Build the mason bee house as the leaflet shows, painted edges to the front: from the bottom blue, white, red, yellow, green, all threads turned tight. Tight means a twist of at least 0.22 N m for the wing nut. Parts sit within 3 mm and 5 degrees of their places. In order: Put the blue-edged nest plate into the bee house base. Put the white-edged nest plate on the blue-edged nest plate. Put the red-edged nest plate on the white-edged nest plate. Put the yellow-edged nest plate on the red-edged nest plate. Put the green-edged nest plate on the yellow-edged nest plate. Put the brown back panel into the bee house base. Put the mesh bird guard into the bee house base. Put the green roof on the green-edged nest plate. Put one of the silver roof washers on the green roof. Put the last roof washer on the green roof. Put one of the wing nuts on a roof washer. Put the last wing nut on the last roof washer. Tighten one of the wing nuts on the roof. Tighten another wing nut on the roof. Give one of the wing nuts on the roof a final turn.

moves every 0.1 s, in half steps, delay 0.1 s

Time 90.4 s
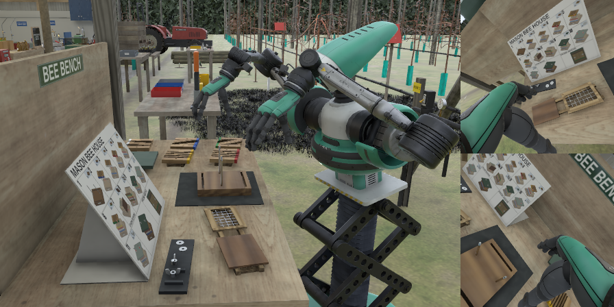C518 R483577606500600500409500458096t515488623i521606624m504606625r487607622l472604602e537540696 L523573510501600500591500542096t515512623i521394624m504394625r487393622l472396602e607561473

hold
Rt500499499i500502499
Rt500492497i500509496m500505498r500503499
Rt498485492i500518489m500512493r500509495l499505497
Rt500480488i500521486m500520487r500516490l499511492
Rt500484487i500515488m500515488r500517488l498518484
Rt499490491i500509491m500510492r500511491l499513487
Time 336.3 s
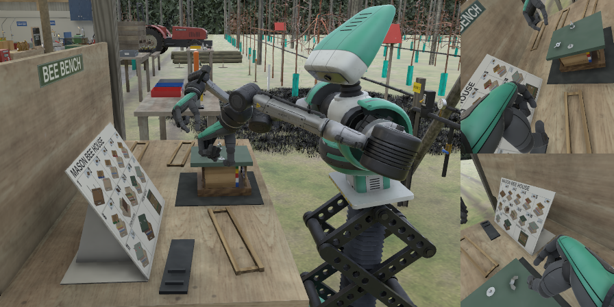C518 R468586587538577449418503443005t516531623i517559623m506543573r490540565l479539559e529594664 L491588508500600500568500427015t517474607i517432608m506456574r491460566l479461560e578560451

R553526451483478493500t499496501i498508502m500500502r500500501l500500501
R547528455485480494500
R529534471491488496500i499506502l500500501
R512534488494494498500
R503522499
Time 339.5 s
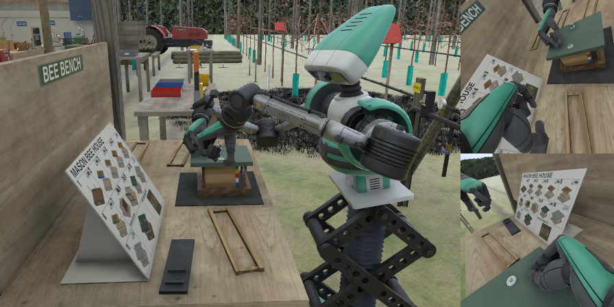C518 R478602578546569445423500436000t515539624i517552626m506543574r490540566l478539560e535607664 L491588508500600500568500427015t517474607i517432608m506456574r491460566l479461560e578560451

R500478500t500505498i501493498m500500499r500500499l501500499
R502476501i501494498m500500497r500500497l501500497
R502482501
R500490500t500505499m500500497r500500497l500500497
Ri500498499m500500497l500501498
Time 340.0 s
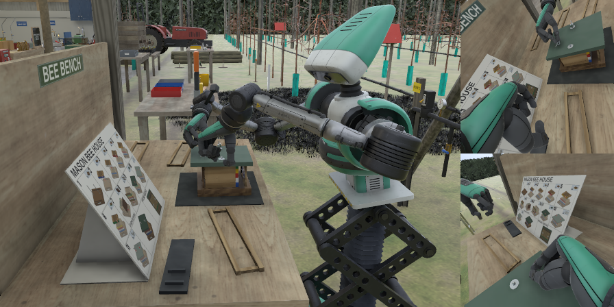C518 R478597578546569445423500436000t515538624i517549625m506544572r490540563l479539557e534605663 L491588508500600500568500427015t517474607i517432608m506456574r491460566l479461560e578560451

Rt500505499i500499500m500500499l500500499
Rt500504499i500501500m500500501r500500501l500500501
Rm500500502r500500502l500500502
Rt500505499m500500502l500500502
R500502500t500504499i500501500m500500502r500500502
hold
Rt500503499i500502500m500500501l500500501
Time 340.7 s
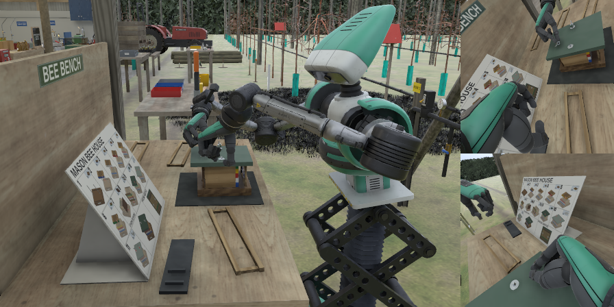C518 R478597578546569445423500436000t515538625i517550625m506543572r490540564l479540558e534605663 L491588508500600500568500427015t517474607i517432608m506456574r491460566l479461560e578560451

Rm500500501
Rr500500501
Ri500501500
hold
hold
hold
hold
hold
hold
hold
hold
hold
hold
hold
hold
hold
hold
hold
Ri500502500
hold
hold
hold
hold
hold
hold
hold
hold
hold
hold
Rt500503499
hold
hold
hold
Ri500501500
Rr500500499
hold
hold
hold
hold
hold
hold
hold
hold
hold
hold
hold
hold
Ri500502500
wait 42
R497500501505492498500
R495502502509484495500
R493502501509482493500
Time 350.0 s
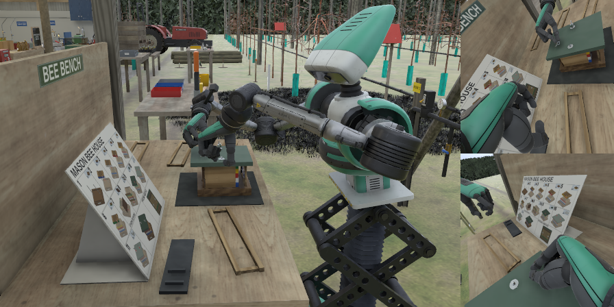C518 R477598578549570448426502433000t515538625i518550625m506543574r490540565l478540559e531603661 L491588508500600500568500427015t517474607i517432608m506456574r491460566l479461560e578560451

R493502501511482494500
R493502501511482494500
R493502501509482493500
R495504502511482494500
R495502502511484494500
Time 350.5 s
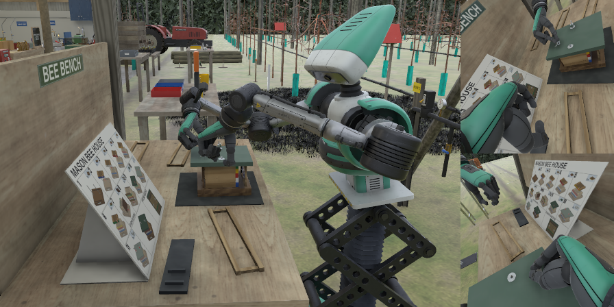C518 R476599579561570464439513422000t515538625i518550625m506543574r490540565l478540559e525597654 L491588508500600500568500427015t517474607i517432608m506456574r491460566l479461560e578560451

R497500501506490496500
hold
hold
hold
R500500500
hold
